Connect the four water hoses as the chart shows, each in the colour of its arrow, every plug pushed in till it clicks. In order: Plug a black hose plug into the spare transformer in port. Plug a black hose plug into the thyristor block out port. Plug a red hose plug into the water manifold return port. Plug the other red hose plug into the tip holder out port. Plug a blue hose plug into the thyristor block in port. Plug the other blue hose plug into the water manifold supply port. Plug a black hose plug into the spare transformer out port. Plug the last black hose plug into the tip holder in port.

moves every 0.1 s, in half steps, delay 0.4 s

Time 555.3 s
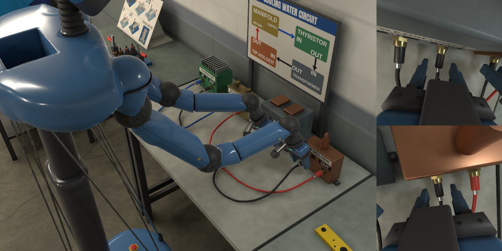C539 R595795546532594512554492416049e502747510 L571794579542591501553477418049e468727580

R465448487503500499500 L441448510504500500500
R456450484 L429452514506500502500
R449456480503500499500 L422460519506498502500
R443466478504500498500 L417470523506498502500
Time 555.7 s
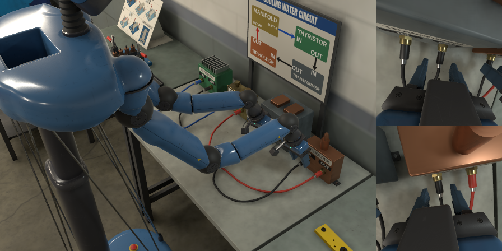C539 R593789545532594512554492416049e500749509 L566788580543590502552477418049e461736580

R440474476 L417476526506500502500
R446482477503500499500 L427486522506500502500
R459490483 L442492517
R476496489 L467496510
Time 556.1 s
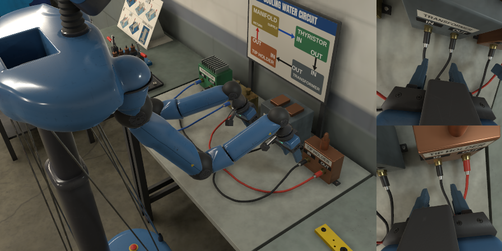C539 R581779541534593515554494416049e492755506 L549778584542590506553481417049e448748581

L490500505
hold
hold
hold
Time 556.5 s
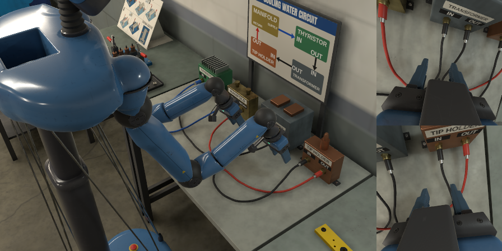C539 R572776537534593516554495416049e485758503 L537776588542590508553483417049e439754582

hold
hold
hold
hold
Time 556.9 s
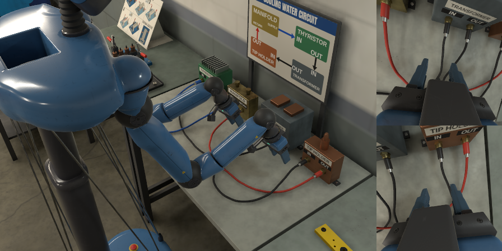C539 R572776537534593516554495416049e486758503 L537776588542590508553483417049e439754582

hold
hold
hold
hold
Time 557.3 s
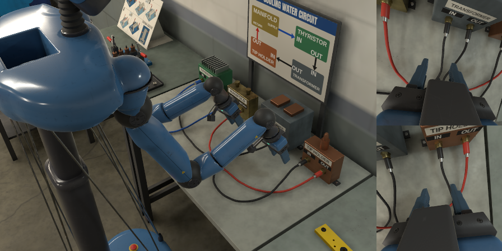C539 R572776537534593516554495416049e486758503 L537776588542590508553483417049e439754582

hold
hold
hold
hold
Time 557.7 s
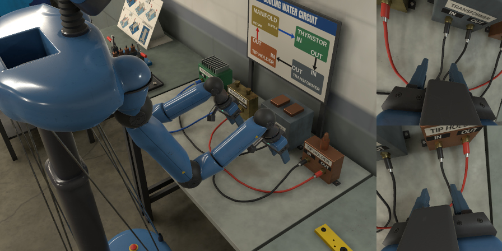C539 R572776537534593516554495416049e486758503 L537776588542590509553483417049e439754582

hold
hold
hold
hold
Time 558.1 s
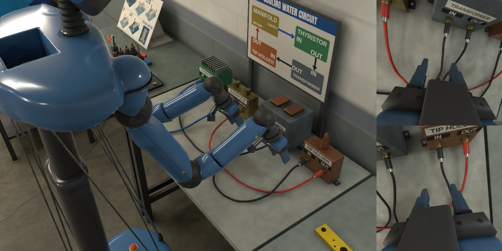C539 R572776537534593516554495416049e486758503 L537776588542590508553483417049e439754582

done
